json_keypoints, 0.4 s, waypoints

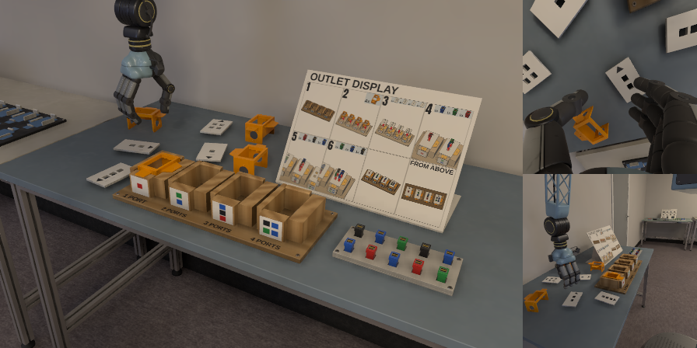R 618 326 115, 2 -1 -100, -99 16 -2, 76, tips 0 -51 176, 30 48 178, 0 48 178, -30 48 178. Camera -120 -792 577, 66 60 -46, 68 -74 1
{"arm": {"points": [615.2, 326.7, 234.7, 665.1, 318.1, 115.8, 570.7, 333.6, 113.6], "thumb": [0.0, -50.7, 176.1], "index": [30.3, 48.3, 178.0], "middle": [0.0, 48.3, 178.0], "ring": [-30.3, 48.4, 177.9]}}

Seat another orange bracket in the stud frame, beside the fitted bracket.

{"arm": {"points": [673.6, 426.9, 232.3, 720.2, 444.8, 112.9, 629.9, 411.0, 111.6], "thumb": [0.0, -51.1, 176.1], "index": [30.3, 48.1, 178.0], "middle": [0.0, 48.1, 178.0], "ring": [-30.3, 48.1, 178.0]}}
